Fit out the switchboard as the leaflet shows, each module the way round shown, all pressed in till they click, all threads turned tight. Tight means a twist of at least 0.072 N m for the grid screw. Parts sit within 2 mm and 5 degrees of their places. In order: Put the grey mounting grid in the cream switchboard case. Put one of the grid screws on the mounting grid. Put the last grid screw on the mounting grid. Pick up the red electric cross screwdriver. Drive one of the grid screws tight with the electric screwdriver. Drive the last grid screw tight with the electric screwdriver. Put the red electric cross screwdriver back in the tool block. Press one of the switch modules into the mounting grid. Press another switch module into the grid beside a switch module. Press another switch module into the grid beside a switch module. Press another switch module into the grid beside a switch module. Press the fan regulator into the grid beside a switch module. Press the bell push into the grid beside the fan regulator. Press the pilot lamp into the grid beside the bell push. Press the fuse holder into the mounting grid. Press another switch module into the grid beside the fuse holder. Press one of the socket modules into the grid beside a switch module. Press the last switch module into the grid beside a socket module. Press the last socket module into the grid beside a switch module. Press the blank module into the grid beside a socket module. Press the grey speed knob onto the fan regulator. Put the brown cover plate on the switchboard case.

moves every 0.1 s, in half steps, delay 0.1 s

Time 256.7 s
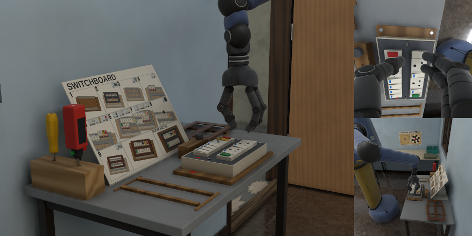C513 R546590602505600497585494448034t500472676i515528678m485528678e627456649

R414506551505500505500i500500501
R417506548504500507500t500497501
R421506545
R440504535503502505500
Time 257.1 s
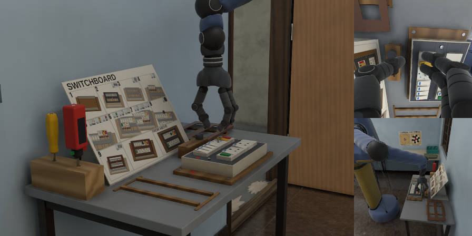C513 R529592613503600498585496447033t500472676i515527678m485527678e616457646

R460502523e472504489
R481500510503500503500e485500494
hold
hold
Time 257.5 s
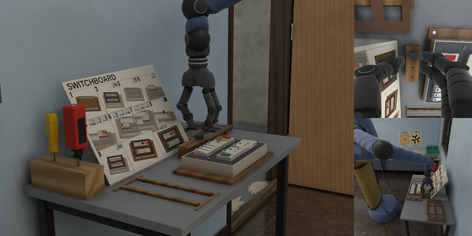C513 R517593620501600499585499447034t500471676i515527678m485527678e610457643

hold
R500516500
R500534502
R500536500
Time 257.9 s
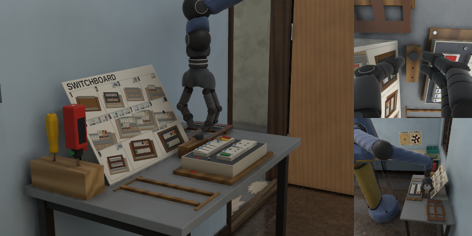C513 R517595620500600500585500447034t500471676i515527678m485527678e610458643

R500524498
R503510497
hold
hold
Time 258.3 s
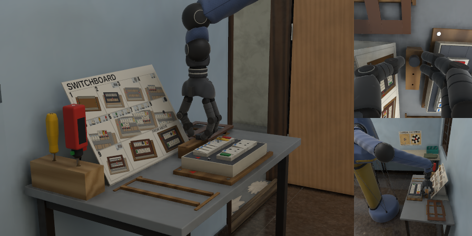C513 R517601620501600500585499447034t500471676i515527678m485527678e608462642

R500498498
hold
hold
Rt500505500i500494500m500495500
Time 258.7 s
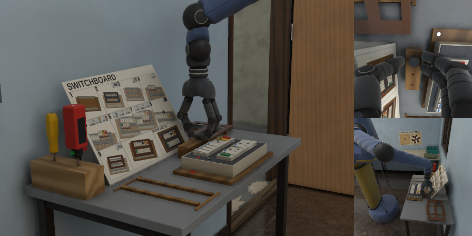C513 R517601620500600500585500447034t500471676i515527678m485527678e609462642

hold
Ri500494500
Rt500505500i500498499m500495500
Rt500504500m500495500
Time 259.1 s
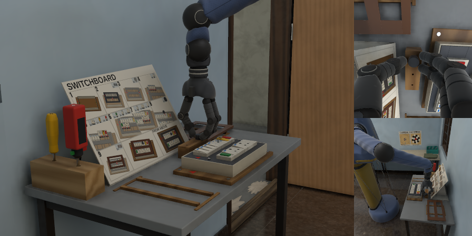C513 R517601620500600500585500447024t500476676i515522678m485522678e609462642

Rt500505500i500501500
Rt500505500m500495500
Rt500501500i500499500m500499500
Rt500503499i500497499m500497499
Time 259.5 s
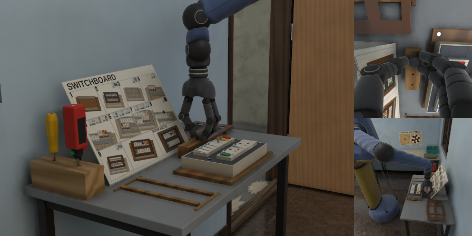C513 R517601620500600500585500447018t500480677i515522678m485519679e609462642

Rt500505497i500495498m500495497
R500490498t500506497
R500476498t500507498i500495499m500493498
R504462493
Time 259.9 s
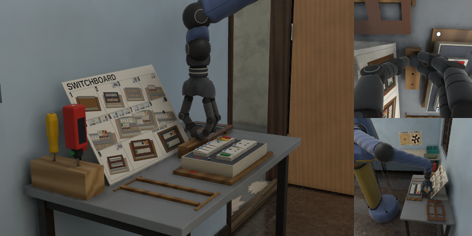C513 R517600621500600500585500447015t500481676i515519677m485519678e609461643

R508454483500498500500m500492498
R516456467t500505498i500498499m500493498
R527466445e509488504
R537476429e509492504
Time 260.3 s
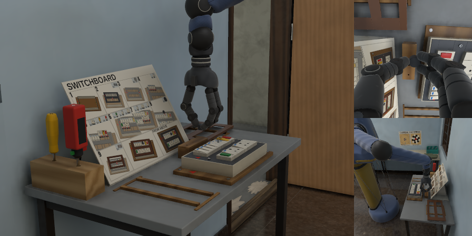C513 R519592616500600500585500447015t500481676i515518677m485518678e612458644

R542480419e511496505
R540490425t500506498i500497500m500493498e504504501
R530498441t500507497i500496499m500492497
R520512458t500506498
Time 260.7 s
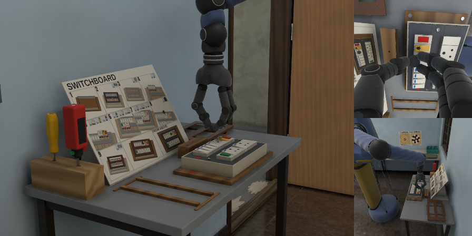C513 R528589600500600500585500447015t500481676i515518677m485518678e614456645

R512524476t500505498i500498499m500493498
R505524489
hold
hold
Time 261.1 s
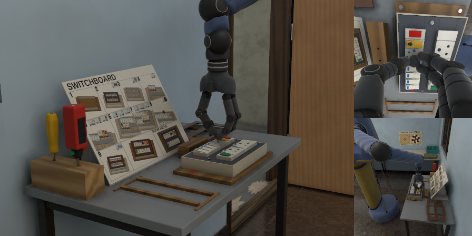C513 R530594596500600500585500447015t500481676i515518677m485518678e613459645

hold
hold
R502504499
R502510500
R500512500
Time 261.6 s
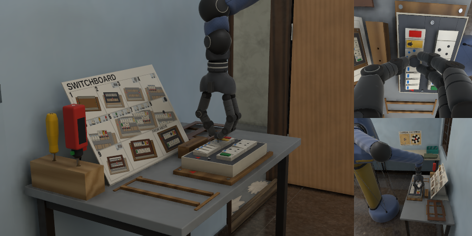C513 R530593596500600500585500447015t500481676i515518677m485518678e613459644

R500510498
hold
hold
hold
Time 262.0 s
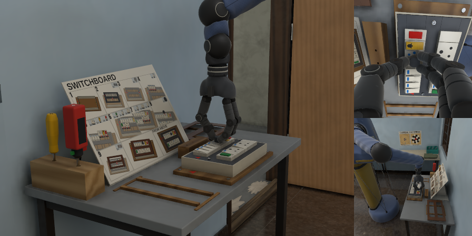C513 R530596596500600500585500447015t500481676i515518677m485518678e613461644

R500498498t500503499i500499500m500497499
Rt500501500i500500501m500500501
Rt500498500i500502500m500502500
Rt500497500i500503500m500503500
Rt500496500i500504499m500504499
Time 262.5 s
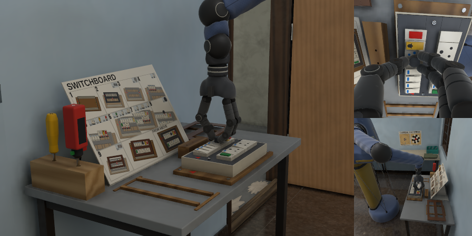C513 R530597596500600500585500447016t500480676i515518678m485519679e613461644

Rt500493500i500508500m500508499
Ri500506500
Rt500495500i500505501
Rm500502500
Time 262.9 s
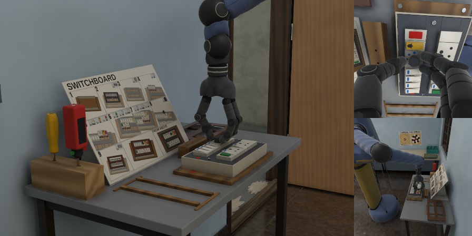C513 R530597596500600500585500447027t500475676i515524677m485525678e613461644

hold
R503488497
R503472495
R513466491499500496500
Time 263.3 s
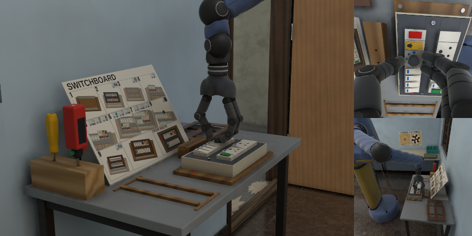C513 R530595596500600500585500447034t500471676i515527678m485528678e613461644

R527478480494500490500
R530494476493500488500
R523506483496500491500
R511512490
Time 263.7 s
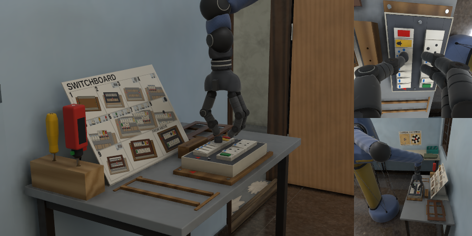C513 R535592593505600496585494448034t500471676i515527678m485528678e614459645

R505516495
R505518497499500498500t500499501
hold
hold
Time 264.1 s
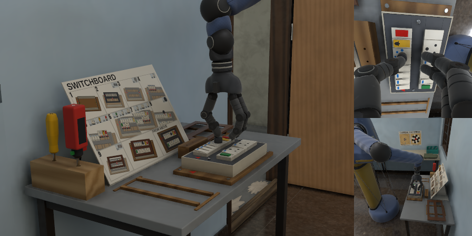C513 R536593592506600496585493447033t500472675i515527678m485528678e614460645

R505498495501500502500t500498502e505494503
R507482496505500505500
R505470497504500507500
R501464496504500507500
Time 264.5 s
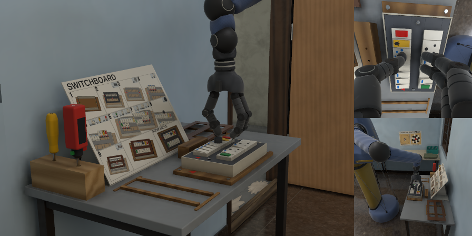C513 R536591592502600499585497447035t500470677i515527678m485528678e615459645

R503478495
Rt500501499
R500498498
hold
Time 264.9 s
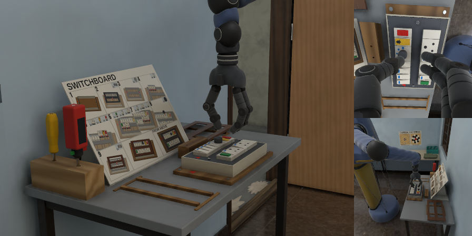C513 R536588592500600500585500447034t500471677i515527678m485528678e617457646

hold
hold
Rt500495502i500505502m500504502
Rt500472505i500528504m500527504
Rt500441499i500550500m500560498
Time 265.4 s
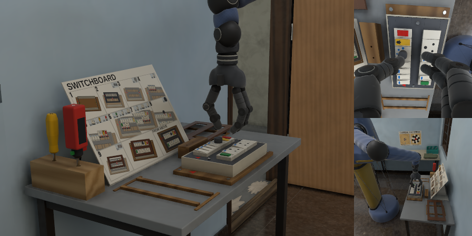C513 R537588592500600500585500447038t500469677i515529679m485530679e617456646

Rt500426485i500576486m500569489
Rt500438479i500567480m500560483
Rt500462480i500546480m500541481
Rt500482488m500523487
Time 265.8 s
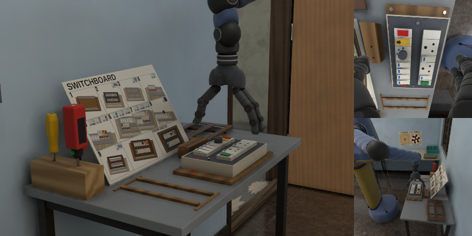C513 R536588592500600500585500447152t500393666i515606669m485602670e617456646

hold
Rt500497497
Rt500499498
R499498504t500510508i500494503m500494503
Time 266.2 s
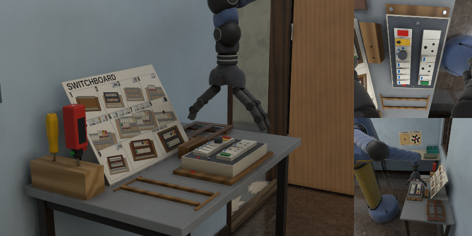C513 R536588592500600500585500447152t500381657i515618660m485618660e617456646

R494498523t500514511i500487508m500487508
R491498547500498500500i500488508m500487508
R485498571t500511509i500489508m500489508
R484500587t500501501i500496503m500496503
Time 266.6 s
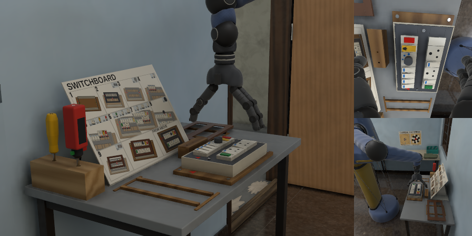C513 R535588598500600500585500448152t500393666i515608666m485608666e619456647

R481500596t500502501i500497502m500497502e515490506
R479500596500498500500t500504503i500495504m500496503
R479498596t500504503i500495504m500495503
R482498594t500504503i500495503m500496503
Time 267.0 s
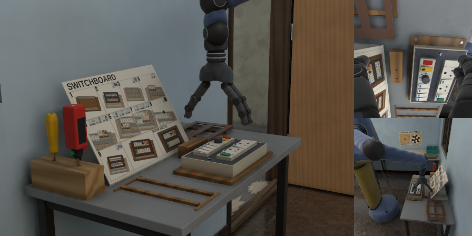C513 R530589621501600499586499449152t500398670i515602671m485602671e622454648

R481498596t500503502i500496502
R481500596502498500500t500501500i500498500m500498501
R479500596
R479500596e475500492
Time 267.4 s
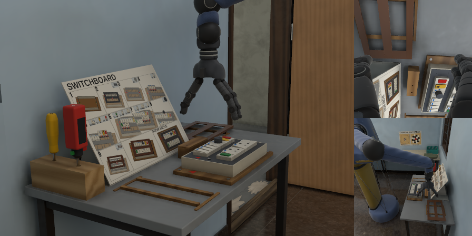C513 R526589640501600499586498450152t500401673i515598674m485599673e622454648

R480498594502498500500i500501500e467502490
R481500588e468506488
R487510573e468516488
R489516553e472518487
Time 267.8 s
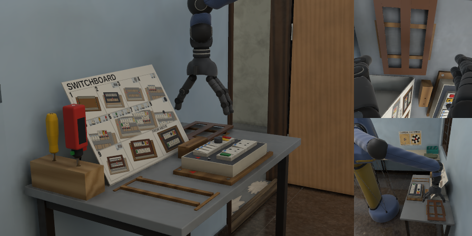C513 R521591663502600499587498451152t500401672i515599673m485598674e616454646

R495526530
R499526512
R500514502
R500500498
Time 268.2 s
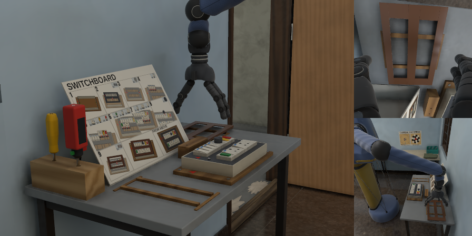C513 R520596670502600499587498451152t500401672i515598674m485598674e612457644

hold
hold
R501518496
R499540496500498500500
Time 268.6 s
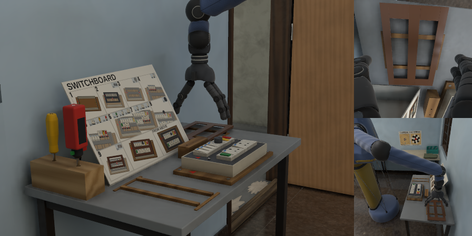C513 R520597670501600500587499451152t500401672i515598674m485598674e612458644

R501552496
R501552496
R503542497
R503526497
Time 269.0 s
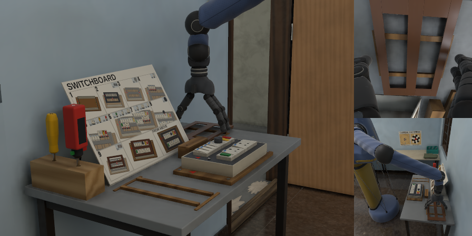C513 R520607669502600499587498451152t500401672i515598674m485598674e608464642

R503512497
hold
hold
hold
hold
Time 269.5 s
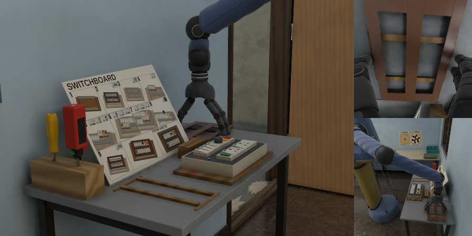C513 R520612669501600499587498451152t500401672i515598674m485598674e608467641

Rt500506504i500491504m500494504
Rt500510505i500488505m500490505
Rt500511504m500490504
R500496498t500505502i500501500m500499501
Rt500508504i500496502m500495503
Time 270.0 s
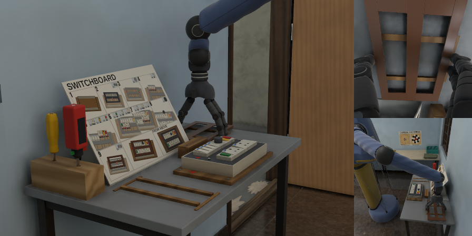C513 R520611669501600500587499451152t500408676i515589678m485589678e608467641

Rt500519507i500486505m500485505
Rt500532508i500475507m500474507
hold
R502490499t500534507i500475507m500474506
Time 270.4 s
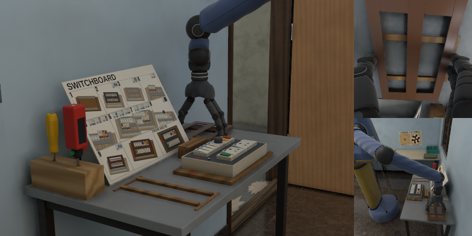C513 R520611669501600500587499451152t500411677i515588678m485588679e608467641

R503474497
R500446498
R500418498m500473506
R501400496e512450511
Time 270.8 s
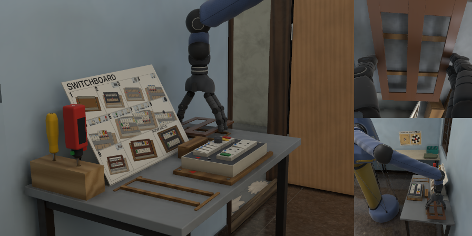C513 R520606669501600500587499451152t500412678i515588679m485589678e610463643

R501390496e510444511
R500388498e510446509
R500388498
R500386498
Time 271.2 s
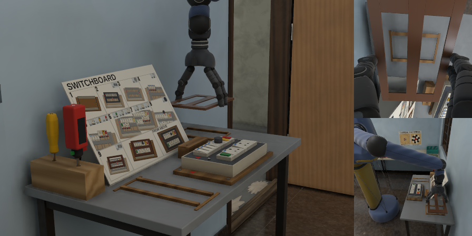C513 R520581669501600500587499451152t500412678i515588679m485588678e616450646

R499384496
R501392496
R499402494e495442497
R502428484e495446497
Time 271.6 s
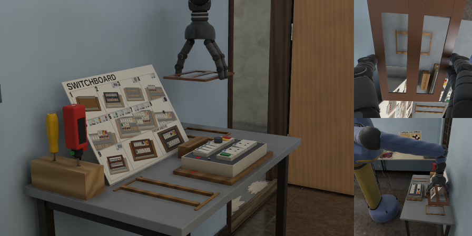C513 R520558669501600500587499451152t500412678i515588679m485588678e621439648

R504458468e499470498
R511496447e506500501
R514520425e506512501
R519534410498502500500
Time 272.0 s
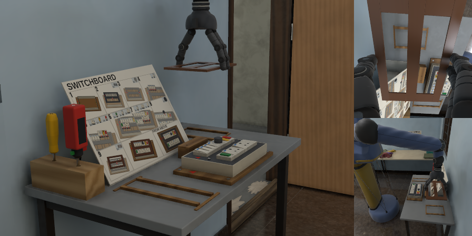C513 R521551663501600500587499451152t500412678i515588679m485588678e623431648

R521540402
R519542402500502500500
R520544400
R520542398
